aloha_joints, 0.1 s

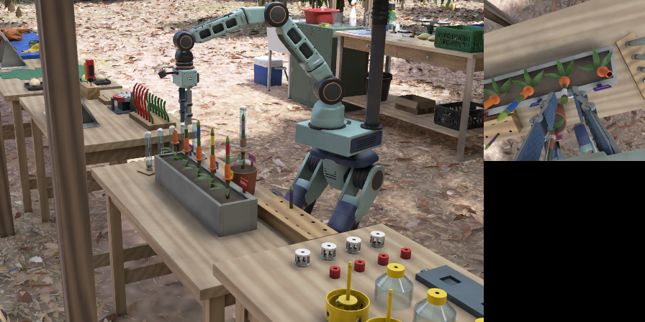R joints 35 33 12 77 -6 71 -8, 531 -257 999, 0 1 -100, -25 -97 0, 32. Torso joints 305. Camera 1863 1502 1550, -64 -70 -31, -74 67 1
[0.607, 0.579, 0.202, 1.340, -0.113, 1.239, -0.142, 0.23, 0.305]

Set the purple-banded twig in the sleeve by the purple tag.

[0.609, 0.579, 0.206, 1.336, -0.115, 1.244, -0.158, 0.23, 0.305]
